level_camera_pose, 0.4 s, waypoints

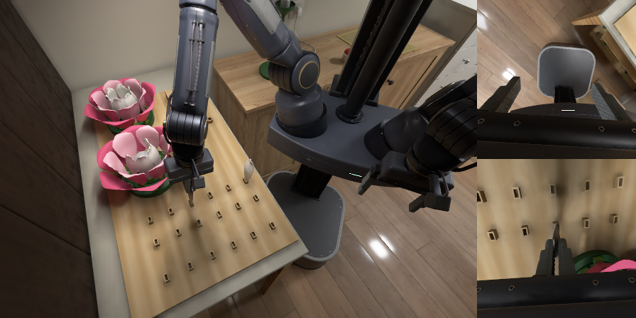R -124 575 327, -11 99 -6, -89 -13 -43, 5. L 346 480 251, 0 100 0, -92 0 38, 100. Base. Camera 684, 1 80 59, 100 -2 0
R469644332489599494411487457005 L586620313500600500408500538100 B500500500

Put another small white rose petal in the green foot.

R469640332488599494411486457006
